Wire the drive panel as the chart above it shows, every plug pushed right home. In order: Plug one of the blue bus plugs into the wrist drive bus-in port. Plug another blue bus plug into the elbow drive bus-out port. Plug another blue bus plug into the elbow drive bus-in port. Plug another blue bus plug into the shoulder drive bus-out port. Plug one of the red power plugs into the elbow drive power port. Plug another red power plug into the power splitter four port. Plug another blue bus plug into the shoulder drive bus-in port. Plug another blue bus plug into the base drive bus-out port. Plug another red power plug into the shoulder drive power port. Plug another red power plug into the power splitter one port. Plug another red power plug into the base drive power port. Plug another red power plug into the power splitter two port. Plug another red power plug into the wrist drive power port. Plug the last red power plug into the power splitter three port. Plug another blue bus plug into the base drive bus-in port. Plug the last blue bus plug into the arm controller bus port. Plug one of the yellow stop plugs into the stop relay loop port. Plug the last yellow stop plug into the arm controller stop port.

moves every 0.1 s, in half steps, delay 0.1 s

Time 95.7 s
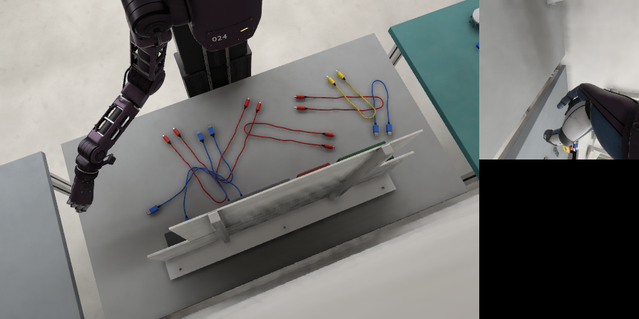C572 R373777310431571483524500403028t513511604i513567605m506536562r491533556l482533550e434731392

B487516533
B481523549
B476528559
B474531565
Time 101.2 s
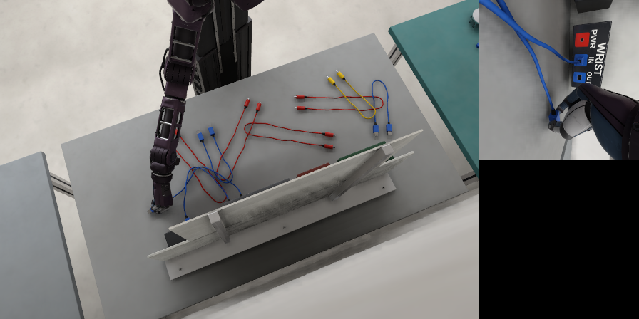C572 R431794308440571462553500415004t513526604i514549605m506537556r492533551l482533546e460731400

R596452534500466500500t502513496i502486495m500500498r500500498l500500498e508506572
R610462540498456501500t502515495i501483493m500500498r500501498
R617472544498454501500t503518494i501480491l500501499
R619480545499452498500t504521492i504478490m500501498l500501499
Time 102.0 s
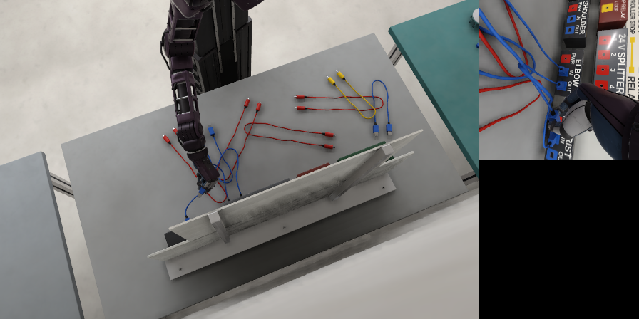C572 R476783322470570435591500458004t513526604i514548606m506538553r492535548l482535543e456729420

R624498540501452497500
R624500540501452497500e467492465
R622502537502450499500
R624504536502450499500
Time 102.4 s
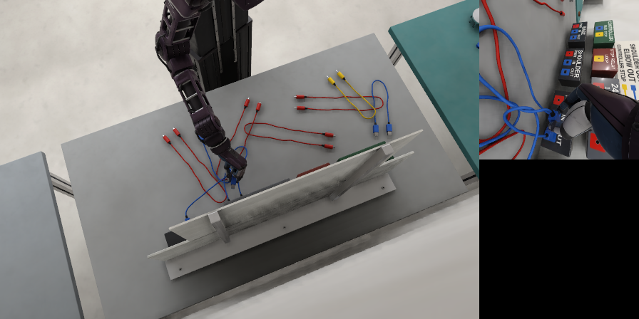C572 R498783328490570430599499485004t511526604i514548605m506538553r492535547l482535543e452728417

R625508530501446497500
R625512526501444497500
R607516515501448497500t508526489r499501500e501488383
R582520503502458499500e512484386
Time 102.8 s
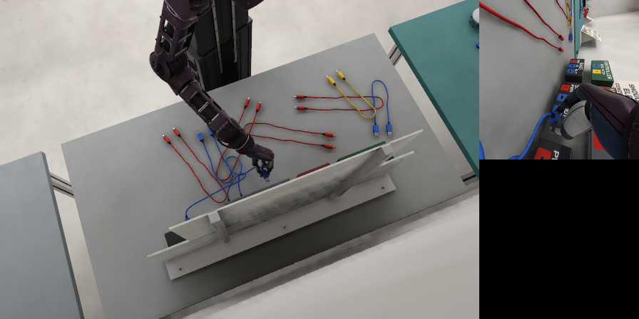C572 R526785334519570432597498525004t509526604i514547605m506538553r492535547l482535543e450727397

R553522489502474499500
R533520481
R519516484500496500500e521496467
R509508491t508524491i504480490e514500488
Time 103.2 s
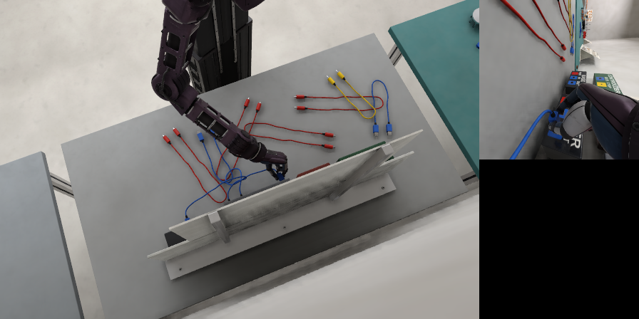C572 R533790331527571435593498536004t512525604i514547605m506538553r491536547l482535543e454725383

Rt507516495i502487495
Rt505514496i501490497
Rt502514496
hold
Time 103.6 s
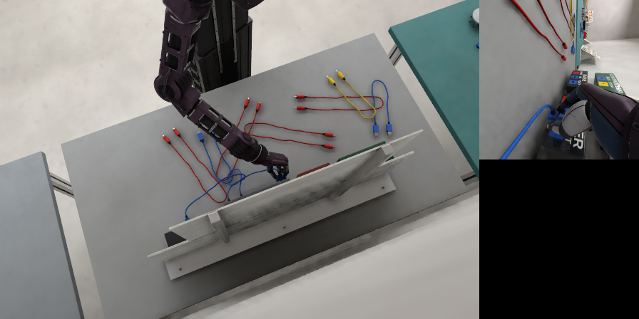C572 R534790330527571435593498536005t516525604i513549606m506538553r491536547l482535543e455725383

Rt500513496i502488495
hold
hold
hold
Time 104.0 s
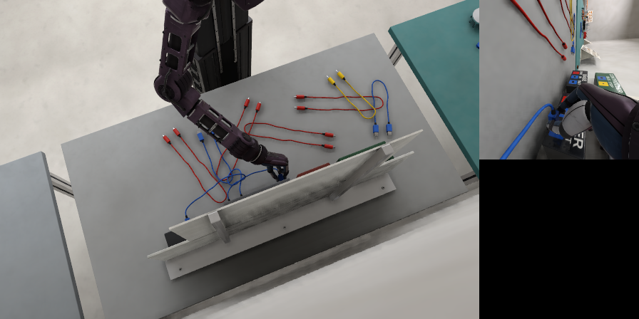C572 R534790330527571435593498536005t515526604i513549606m506538553r491536547l482535543e454725383

hold
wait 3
Rt499513496
hold
hold
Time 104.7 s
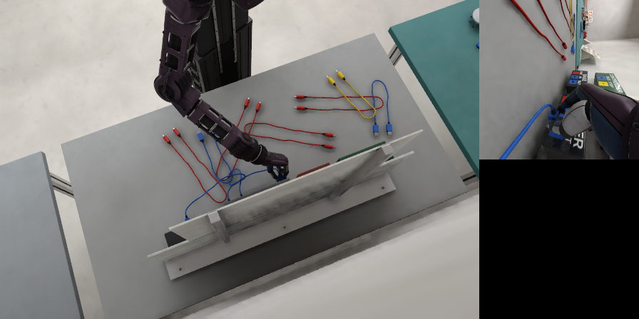C572 R534790330527571435593498536005t515526604i513549605m506538553r491536547l482535543e454725383

hold
hold
R506498499496496506500
R509496495492490511500
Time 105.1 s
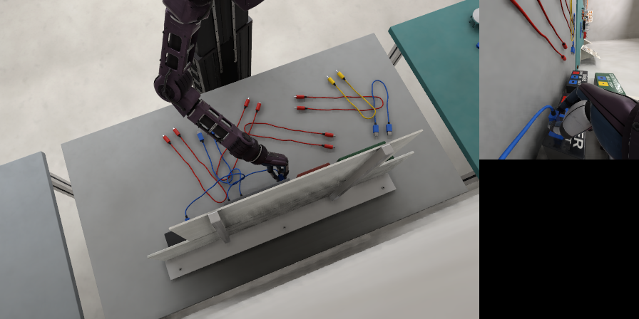C572 R534790330527571435593498536005t513526604i513549605m506538553r491536547l482535543e455725383

R511496495490490512500
R508498494493494508500
R506498495496496505500
R504498495499498503500
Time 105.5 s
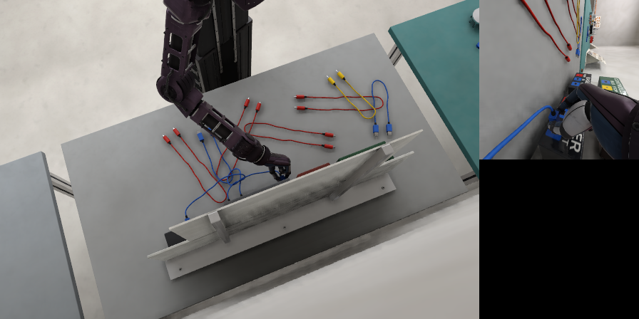C572 R535789329526569432591506541005t513526604i513549605m506538553r491536547l482535543e457726382

R504500495
R504500494
R504500494
R505498493t502514495i502487495
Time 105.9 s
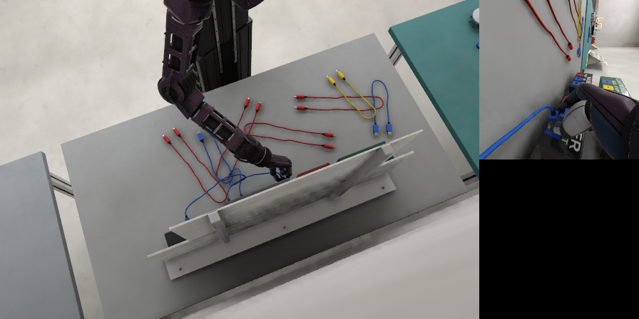C572 R535789328526569433590507542005t513525604i513549605m506538553r491536547l482535543e457725381

R506498490t503517494i503484494
R507498487t502520493i503482493
Rt502522491i504480491
Rt501525490i502478489
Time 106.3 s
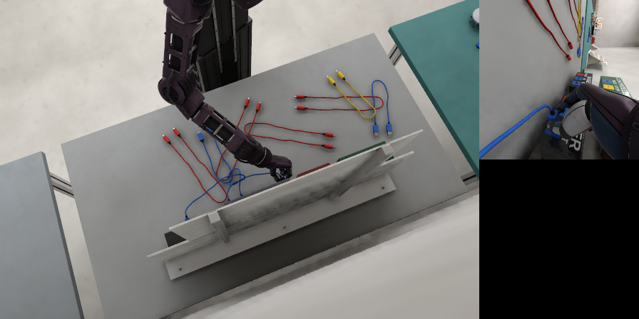C572 R536789327526569433590507542005t515525604i517548606m506538553r491536547l482535543e458725380

Rt502527488i501475487
Ri504476488
hold
Rt503526489
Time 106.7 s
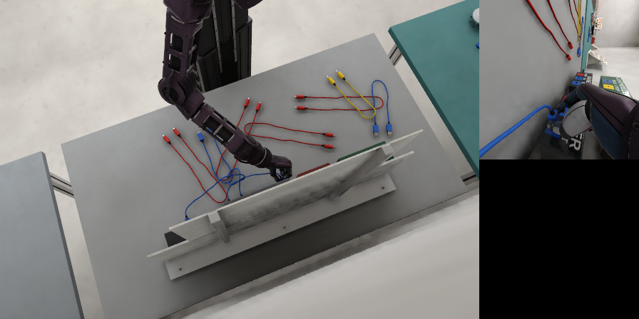C572 R536789327526570433590507542004t514526604i514548605m506538553r491536547l482535543e458725380

hold
hold
hold
hold
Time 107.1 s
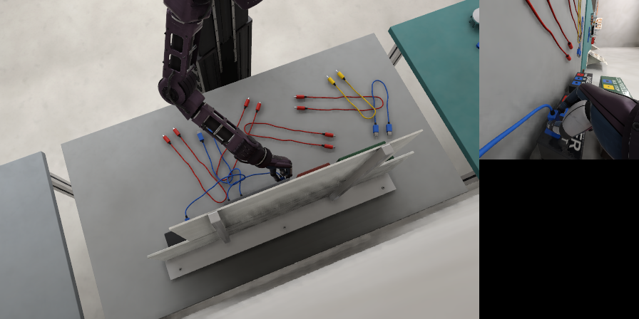C572 R536789327526570433590507542004t515525604i513548605m506538552r491536547l482535543e458725380

hold
hold
hold
R504498494t501528487i505475487
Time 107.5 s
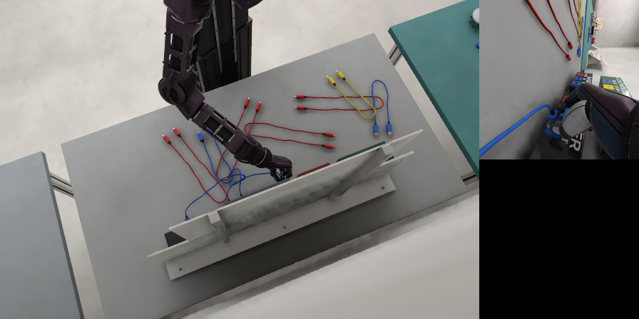C572 R536789327526570433590507542004t515525604i513548605m506538552r491536547l482535543e458725380

R502498499t501529487
R500500504i505474486
R499500507
R497500513t502526489i504477489
